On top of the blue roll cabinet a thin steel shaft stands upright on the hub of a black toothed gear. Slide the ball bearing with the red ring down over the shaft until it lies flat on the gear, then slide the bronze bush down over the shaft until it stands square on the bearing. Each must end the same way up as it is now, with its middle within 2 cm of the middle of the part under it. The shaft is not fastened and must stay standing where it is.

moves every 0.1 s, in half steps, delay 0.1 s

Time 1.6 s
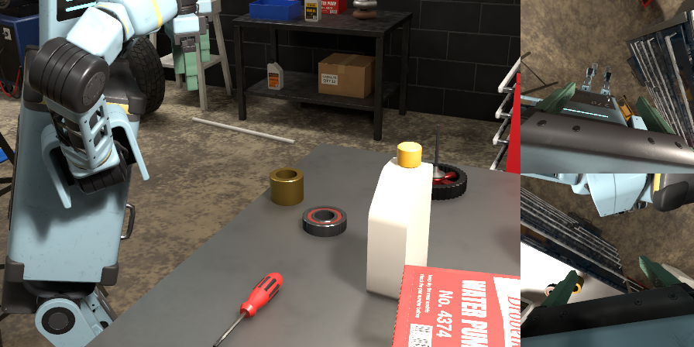C525 R462601575500600501472499596110e423580516 L463605639500600499528499404110e433579705

hold
R504502495502504499500
R512504488503510498500
R526510473508522498500
R542518456514534496500
R558526437520548495500
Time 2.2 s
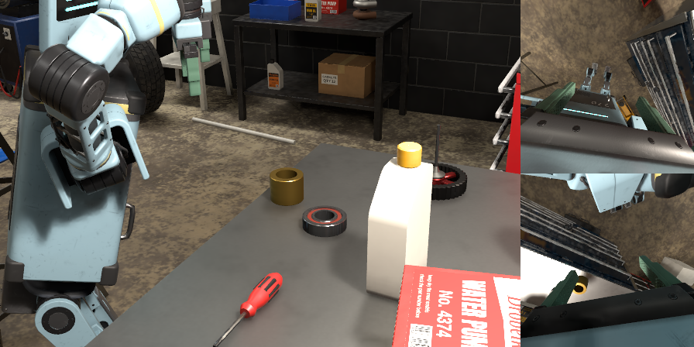C525 R467603569502600507488493599110e423585511 L463605640500600499528499404110e433579705

R571532425524562497500
R577536419529568501500e505568450
R578540420533572504500e504572453
R578542420536574506500e508576455
R578544420537576511500
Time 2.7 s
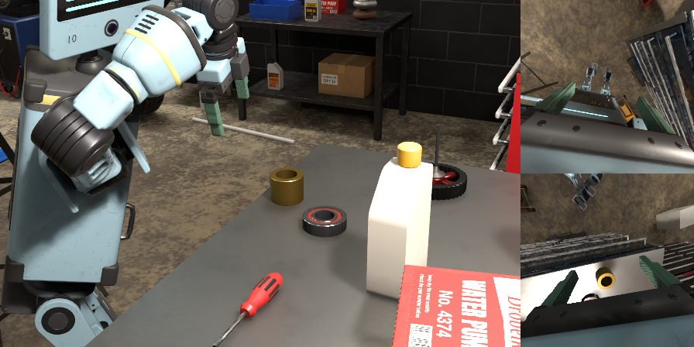C525 R488613547512594531550467580110e425604498 L463605640500600499528499404110e433579705

R577546421540574516500
R576548424543574521500
R572550429545572524500e511554484
R568550434545568529500
R562550437547564532500
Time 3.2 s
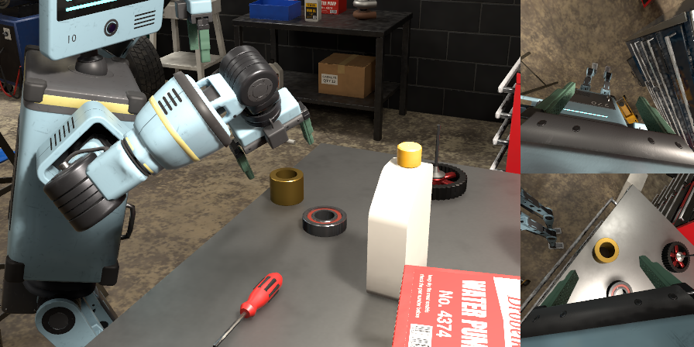C525 R508626526523579556593464512110e429621492 L463605639500600499528499404110e433579705

R558550442548562534500
R549546450544552534500
R537538461536540530500
R527528475524528521500
R514514485513516511500
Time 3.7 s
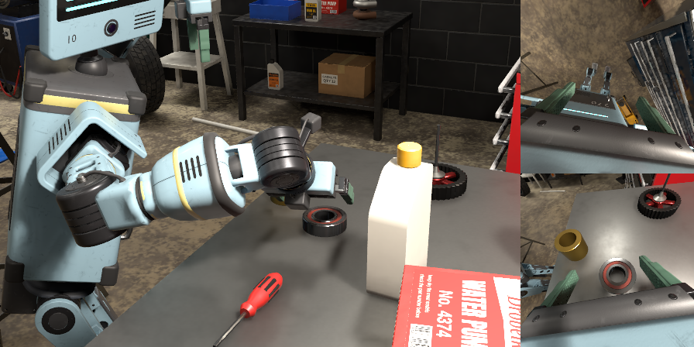C525 R520638513531563571593497462110e432627491 L463605639500600499528499404110e433579705

R508506493506506506500
hold
R500502500500500500500
hold
hold
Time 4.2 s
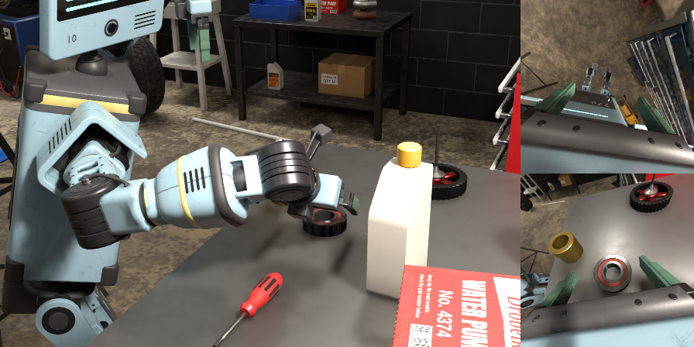C525 R521639512532562572591500460110e433627491 L463605639500600499528499404110e433579705

R500500500500500500497
R503506501
R504516502500500500492
R507526503
R508530505500500500497
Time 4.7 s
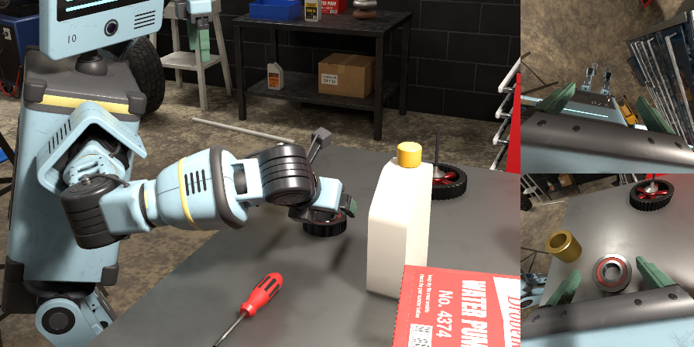C525 R522642513532562572591500460099e432627491 L463605639500600499528499404110e433579705

R507526503
R505518501500500500460
R503510501500500500460
R500506500500500500460
R498504501500500500490
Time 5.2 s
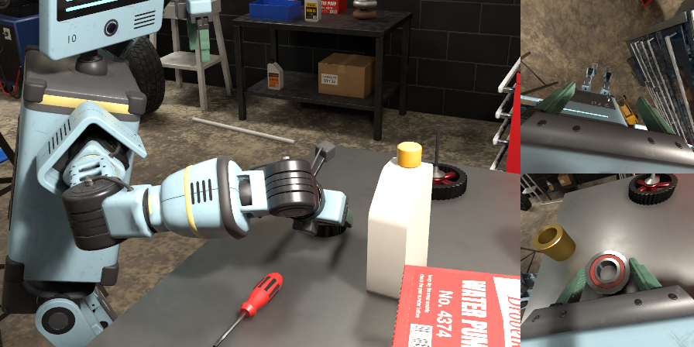C525 R523646513532561572591500459075e433628491 L463605639500600499528499404110e433579705

R498504501500500500490
R500504500500500500490
R500502500
R500492500498502501500
R503476501498508501500
R508448502498516501500
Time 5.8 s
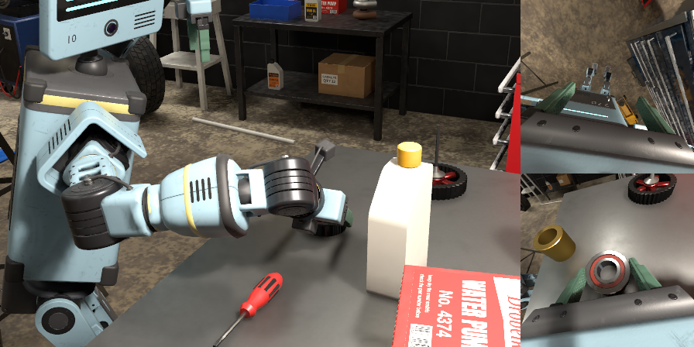C525 R524644513534562571590500457075e432627491 L464605639500600499528499404110e433579705

R515428505497522499500
R525426511497524499500e518500503
R534434514498524501500e527502507
R540442516500524500500
R542448519500524500500
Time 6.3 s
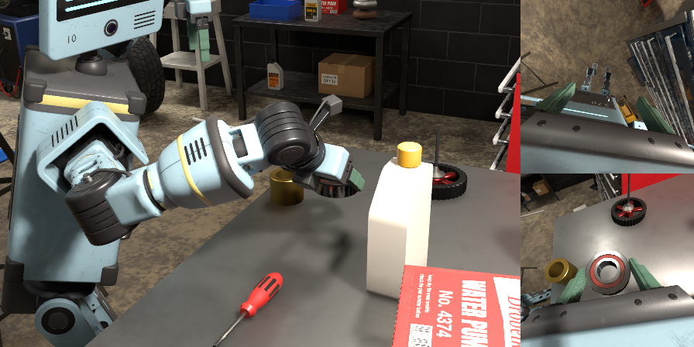C525 R531627517547564561579500439075e436625493 L464605639500600500528499404110e433579705

R545450524501522497500
R550454528501520497500
R565458535501524497500
R582460544501528497500
R591466550501526497500
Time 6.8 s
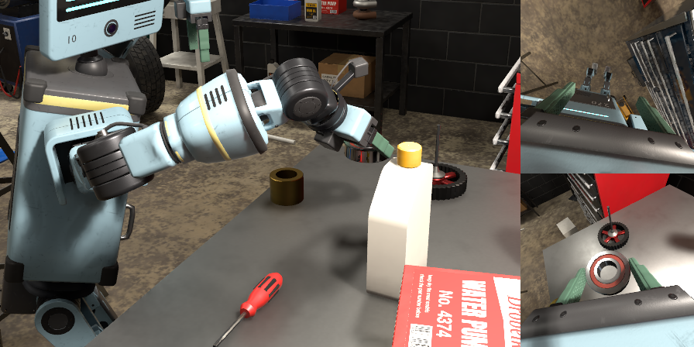C525 R548615526559564549563500423075e443606501 L463605639500600500528499404110e433579705

R593470554501524497500
R592478552502524496500
R588484550501522495500
R574488542500516496500
R556490532501512497500
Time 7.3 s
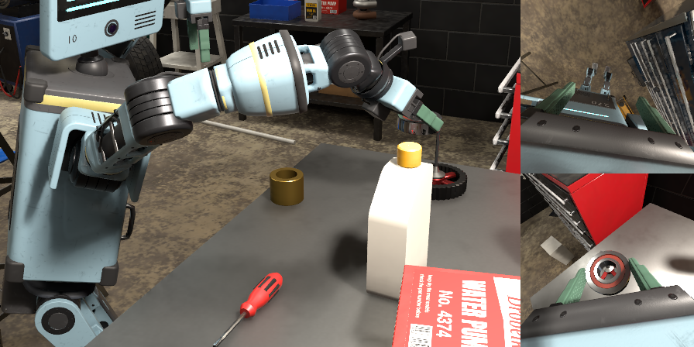C525 R573611541569563537547500412075e459595519 L463605639500600500528499404110e433579705

R536492521501508497500
R519492512
R507494503501502497500
hold
hold
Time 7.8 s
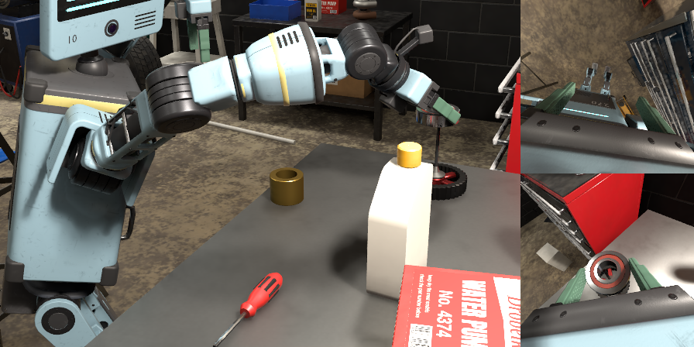C525 R578611545571562535544500410075e463594524 L463605639500600499528499404110e433579705

hold
R500498500
R499498498
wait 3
R502502508
R507512515
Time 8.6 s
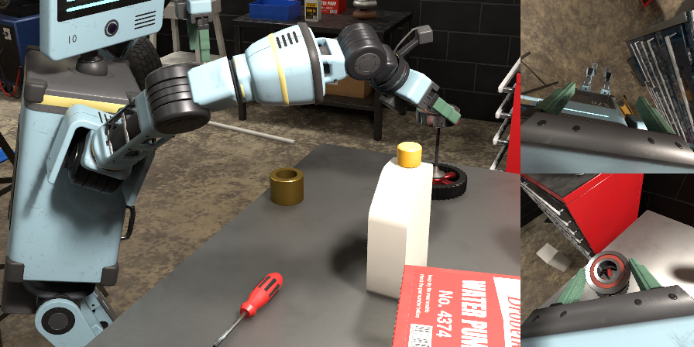C525 R578611545571561535544500410075e463594524 L463605639500600499528499404110e433579705

R509530518
R507548519
R504564511
R499572503
R498572501
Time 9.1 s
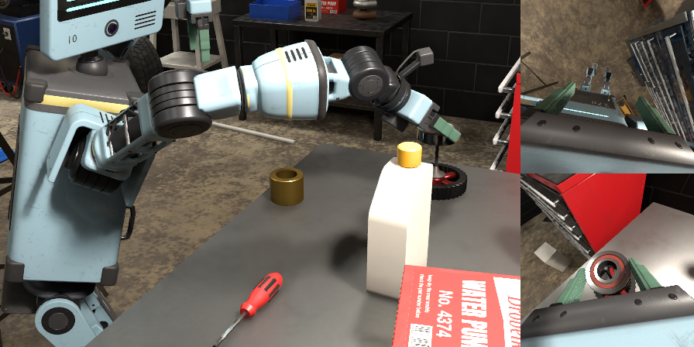C525 R580625548571562534543500410075e464597521 L463605639500600499528499404110e433579705

R498564501
R498550501
R498532501
R498518501
R497510499
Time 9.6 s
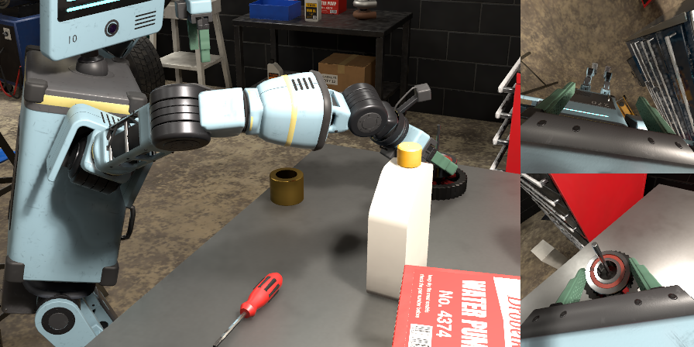C525 R580638549571562534543500410075e464601519 L463605639500600499528499404110e433579705

R499504498
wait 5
R498500501
hold
hold
R501502502500500500521
hold
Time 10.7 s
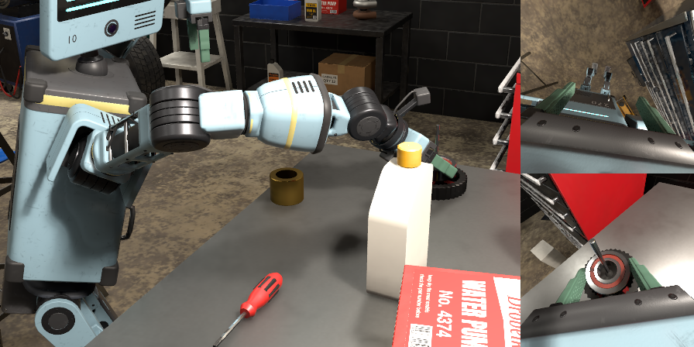C525 R580639548571561534543500410075e464601518 L463605639500600499528499404110e433579705

hold
hold
R496496498498498501500
R487490494498494501500
R473478490498490501500
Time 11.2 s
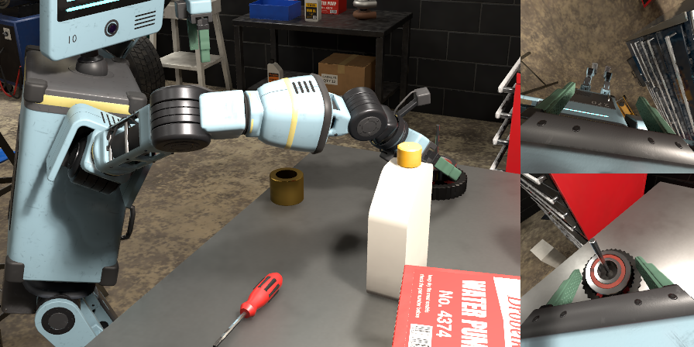C525 R579638548570562535544500410096e463601518 L463605639500600499528499404110e433579705

R457466484496484505500
R437458480494478506506
R418458479494472506500
R404466480494468506504
R396476486497470507500
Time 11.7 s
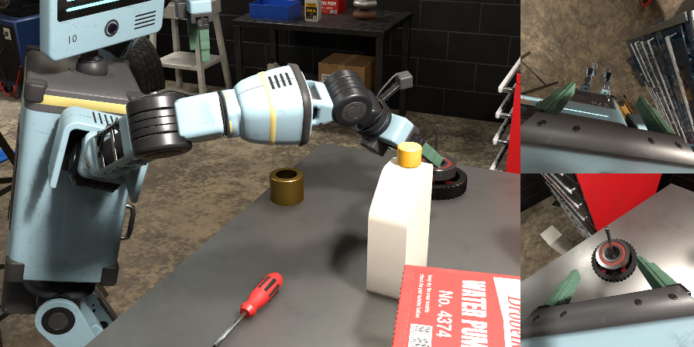C525 R563628543560566545561498421104e452603508 L463605640500600499528499404110e433579705

R392486490497472507503
R391494493496470505500
R401500494498472504500e458556457
R415506495498476504500e473570463
R428510497498478504500e485572472
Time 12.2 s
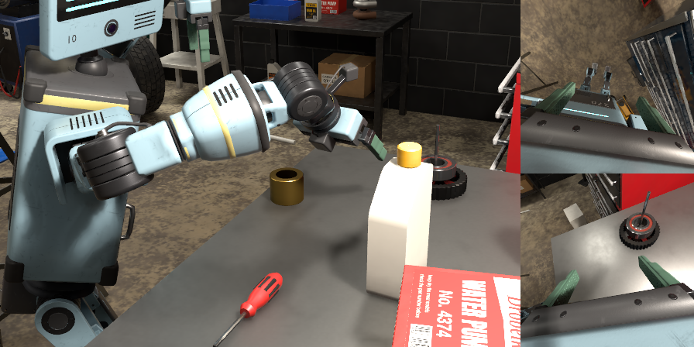C525 R534626540545569556579498439107e438617495 L463605639500600499528499404110e433579705

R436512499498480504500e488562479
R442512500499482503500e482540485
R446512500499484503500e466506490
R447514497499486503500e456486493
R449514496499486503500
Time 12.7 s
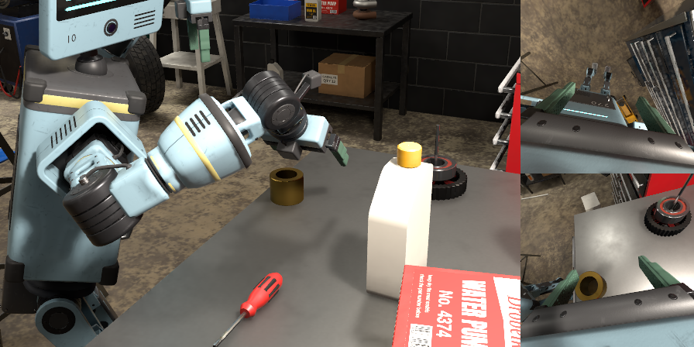C525 R518629539534571562588499453107e430624491 L463605639500600499528499404110e433579705

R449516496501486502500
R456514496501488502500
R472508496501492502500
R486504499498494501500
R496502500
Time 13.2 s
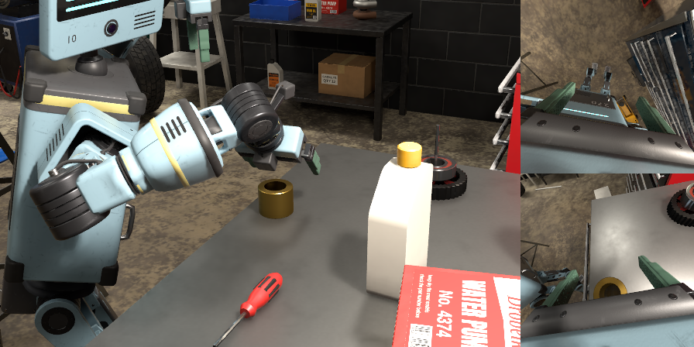C525 R507632538527570566593500462107e422622490 L463605639500600499528499404110e433579705

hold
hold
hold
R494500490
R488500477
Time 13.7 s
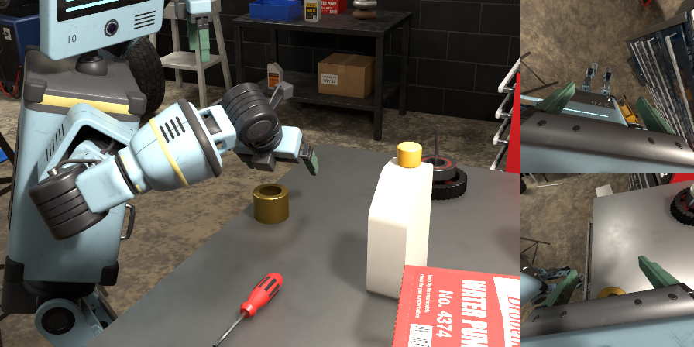C525 R506632537526571565593500463107e421622490 L463605639500600499528499404110e433579705

R481500457
R473500444501500502500
R472500442
R477502451
R486502469
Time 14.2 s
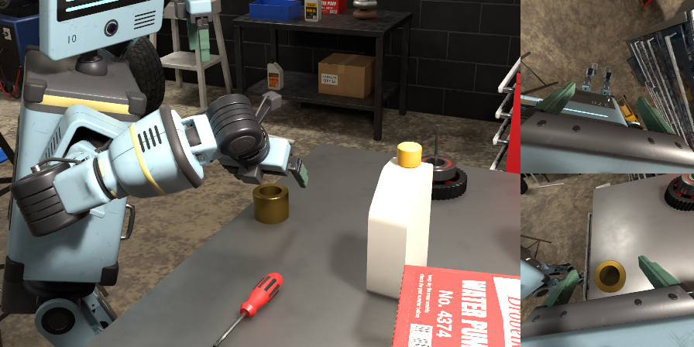C525 R500632524526571566593500463107e414621490 L463605639500600499528499404110e433579705

R492500484
R496500493
hold
hold
hold
R501506502
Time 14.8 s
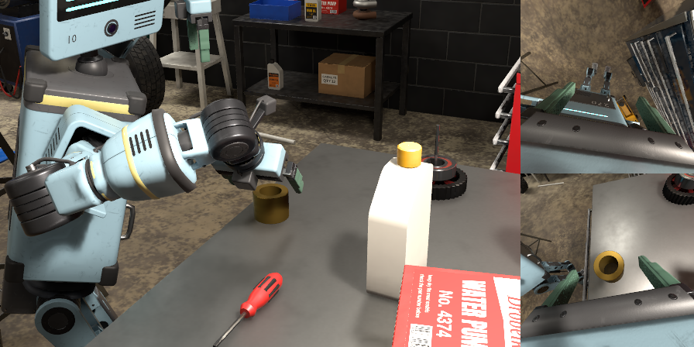C525 R499632521526571566593500463107e413621491 L463605639500600499528499404110e433579705

R503514505500500500489
R504526511
R505538516500500500479
R505540516
R505538513500500500497
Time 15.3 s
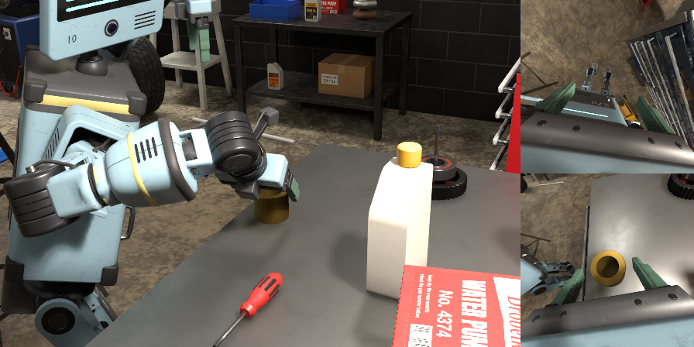C525 R500640524526571566593500463086e412622490 L463605639500600499528499404110e433579705

R503528510
R503516505500500500460
R501508502500500500460
R501504502500500500460
R498504501500500500490
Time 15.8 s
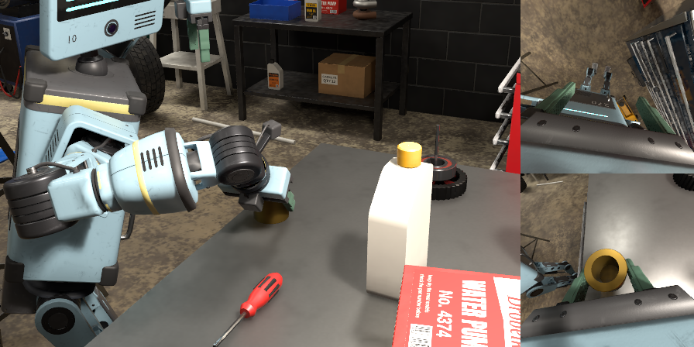C525 R501644526526571566593500463062e412622490 L463605639500600499528499404110e433579705

R498504501500500500490
R498504501500500500490
R498502501
R500494500500502500500
R503480501498506501500
R510454501498514501500
R518430503498522501500
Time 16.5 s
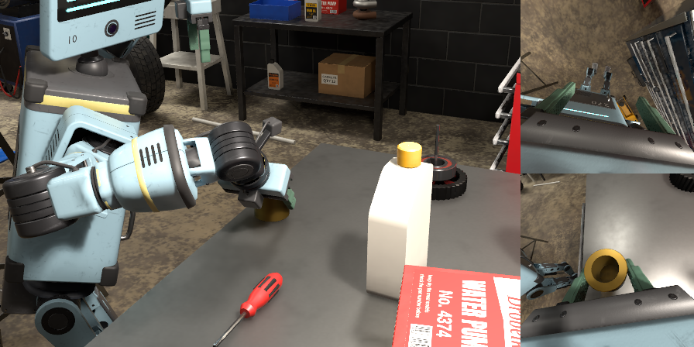C525 R502640526529572563591500458061e412621491 L464605639500600500528499404110e433579705

R536416506498528501500
R553416510498530501500
R567428514500530500500
R573440517499528498500
R575450520501524497500
